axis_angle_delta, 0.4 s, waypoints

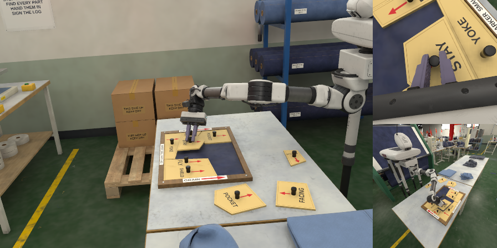R 866 -111 45, 24 62 -75, 93 -36 0, 16. Base. Camera 899 1260 647, -1 -93 -36, -100 4 -7

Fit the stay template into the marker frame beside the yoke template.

position: 0.2 -0.4 -1.3; gripper: 0.0
base: 0.0 0.0 0.0
